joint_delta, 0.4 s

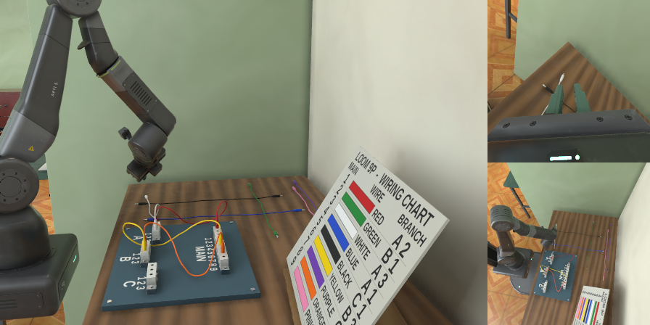R joints -26 32 108 79 51 7, 340 316 113, -8 81 -57, 68 47 56, 19. Torso joints 398. Base. Camera 428 -1018 479, 15 96 -25, 99 -16 -1

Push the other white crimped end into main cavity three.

R423589440550480775500 B500500500
